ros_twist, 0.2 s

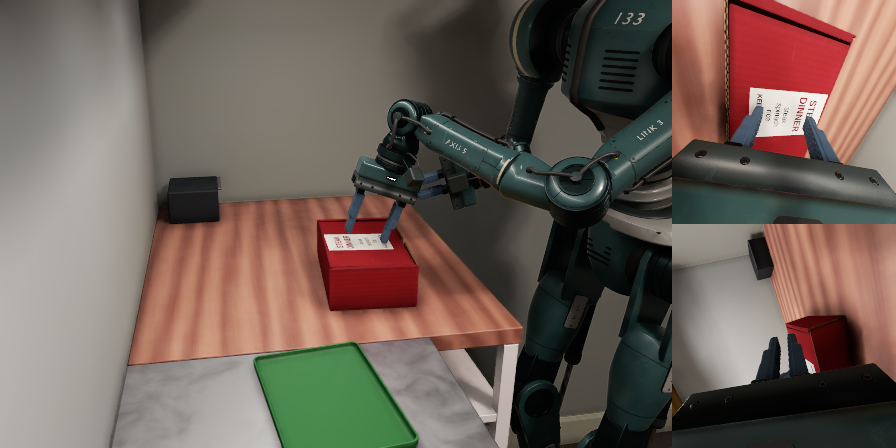R 381 -171 129, 85 -42 -31, -28 14 -95, 12. L 508 -75 97, 32 -9 -94, 91 -25 33, 57. Base. Camera 945 931 508, -33 -88 -34, -94 35 0

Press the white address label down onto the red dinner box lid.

right_twist: {linear: {x: 0.000, y: 0.000, z: 0.000}, angular: {x: 0.00, y: 0.00, z: 0.00}}
right_gripper: {position: 0.012}
left_twist: {linear: {x: -0.001, y: 0.005, z: -0.032}, angular: {x: 0.00, y: 0.00, z: 0.00}}
left_gripper: {position: 0.057}
cmd_vel: {linear: {x: 0.000, y: 0.000}, angular: {z: 0.00}}
